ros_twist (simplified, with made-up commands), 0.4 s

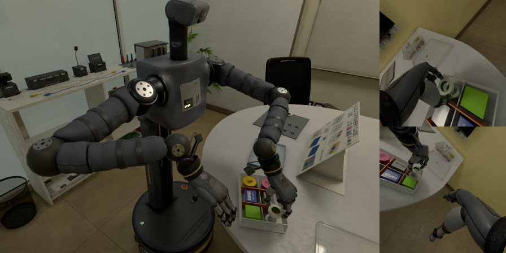R 440 -281 175, 0 0 -100, 97 26 0, 96, tips 15 -12 123, 21 106 124, 4 106 125, -13 107 122, -28 104 102. L 573 -68 73, 0 0 -100, -98 18 1, 28, tips 16 -17 124, 15 -75 125, 6 -45 62, -10 -43 56, -22 -42 51. Base. Camera 653 -647 705, -55 66 -52, 76 65 2

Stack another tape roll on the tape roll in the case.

right_twist: {linear: {x: 0.000, y: 0.000, z: 0.000}, angular: {x: 0.00, y: 0.00, z: 0.00}}
right_gripper: {position: 0.096}
right_thumb: {thumb_x: 0.000, thumb_y: 0.000, thumb_z: 0.000}
right_index: {index_x: 0.000, index_y: 0.000, index_z: 0.000}
right_middle: {middle_x: 0.000, middle_y: 0.000, middle_z: 0.000}
right_ring: {ring_x: 0.000, ring_y: 0.000, ring_z: 0.000}
right_little: {little_x: 0.000, little_y: 0.000, little_z: 0.000}
left_twist: {linear: {x: -0.001, y: 0.001, z: -0.026}, angular: {x: 0.02, y: -0.01, z: -0.02}}
left_gripper: {position: 0.012}
left_thumb: {thumb_x: 0.000, thumb_y: 0.000, thumb_z: 0.000}
left_index: {index_x: 0.000, index_y: 0.000, index_z: 0.000}
left_middle: {middle_x: 0.000, middle_y: 0.000, middle_z: 0.000}
left_ring: {ring_x: 0.000, ring_y: 0.000, ring_z: 0.000}
left_little: {little_x: 0.000, little_y: 0.000, little_z: 0.000}
cmd_vel: {linear: {x: 0.000, y: 0.000}, angular: {z: 0.000}}
